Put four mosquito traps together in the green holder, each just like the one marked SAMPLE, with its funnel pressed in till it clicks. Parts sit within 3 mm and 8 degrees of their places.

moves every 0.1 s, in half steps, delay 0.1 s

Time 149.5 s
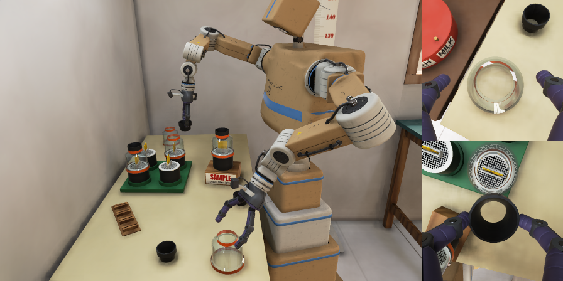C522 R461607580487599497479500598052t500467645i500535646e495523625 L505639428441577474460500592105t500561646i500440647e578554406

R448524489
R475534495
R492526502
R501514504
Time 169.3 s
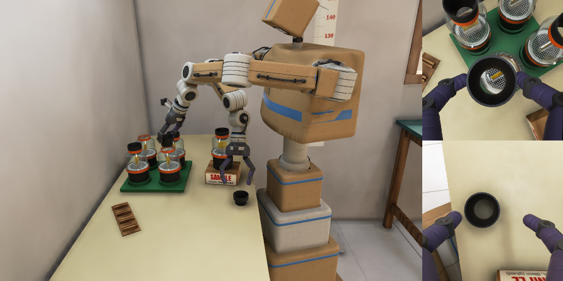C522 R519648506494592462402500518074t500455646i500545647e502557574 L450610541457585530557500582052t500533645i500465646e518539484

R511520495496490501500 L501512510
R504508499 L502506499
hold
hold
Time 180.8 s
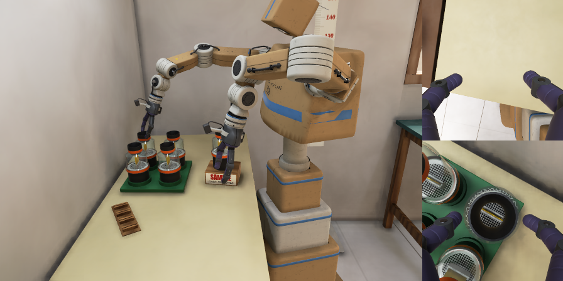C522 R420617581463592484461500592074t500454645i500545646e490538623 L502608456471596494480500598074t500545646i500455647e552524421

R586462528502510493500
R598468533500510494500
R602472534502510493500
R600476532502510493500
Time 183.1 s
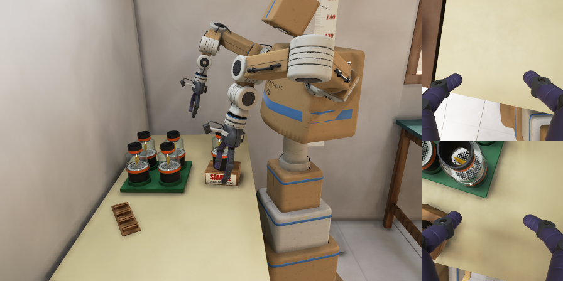C522 R473603598471596495480500598074t500454645i500545646e506519651 L502608456471596494480500598074t500545646i500455647e552524421

done
